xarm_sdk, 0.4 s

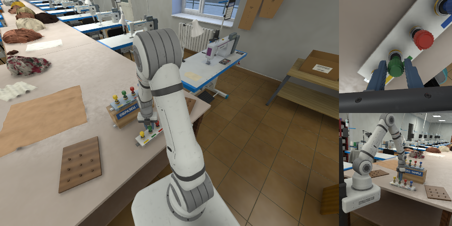R 485 1 80, -1 0 -100, -44 -90 0, 30. Base. Camera -5 113 730, 61 -32 -73, -46 -89 0
arm.set_servo_cartesian([484.7, 0.9, 80.3, 179.9, 0.4, -26.1])
arm.set_gripper_position(232)
base.move(0.0, 0.0, 0.0)

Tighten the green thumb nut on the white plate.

arm.set_servo_cartesian([484.6, 1.1, 80.7, 180.1, 0.1, 29.1])
base.move(0.2, 0.0, 0.0)
